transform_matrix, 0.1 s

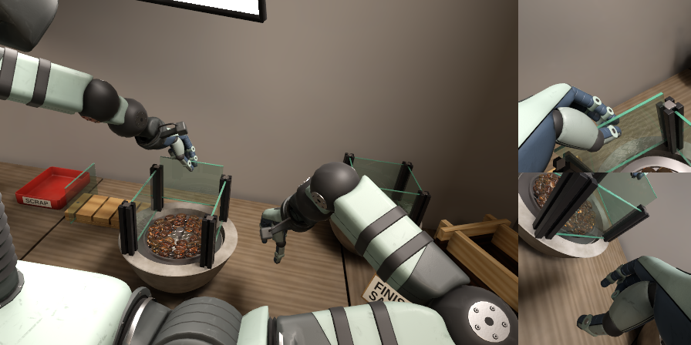R 394 -282 1018, 0 -1 -100, 87 49 0, 30, tips 13 10 105, 12 69 105, 5 36 62, -8 34 55. L 537 -79 1099, 11 -46 -88, -99 -4 -11, 0, tips 13 -32 104, 19 -44 105, 6 -44 106, -9 -32 50. Base. Camera -181 -263 1490, 88 4 -47, 10 -99 11
right matrix: -0.495 0.869 0.005 0.394 0.869 0.495 -0.007 -0.282 -0.009 0.000 -1.000 1.018; gripper: 0.030; thumb: 0.013 0.010 0.105; index: 0.012 0.069 0.105; middle: 0.005 0.036 0.062; ring: -0.008 0.034 0.055
left matrix: -0.015 -0.994 0.112 0.537 -0.887 -0.039 -0.461 -0.079 0.462 -0.106 -0.880 1.099; gripper: 0.000; thumb: 0.013 -0.032 0.104; index: 0.019 -0.044 0.105; middle: 0.006 -0.044 0.106; ring: -0.009 -0.032 0.050
base: 0.000 0.000 0.000

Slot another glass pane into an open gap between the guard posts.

right matrix: -0.495 0.869 0.005 0.394 0.869 0.495 -0.007 -0.282 -0.009 0.001 -1.000 1.019; gripper: 0.031; middle: 0.005 0.036 0.061
left matrix: -0.017 -0.993 0.116 0.537 -0.890 -0.037 -0.454 -0.079 0.455 -0.111 -0.884 1.076; thumb: 0.015 -0.051 0.096; index: 0.018 -0.036 0.101; middle: 0.005 -0.037 0.102
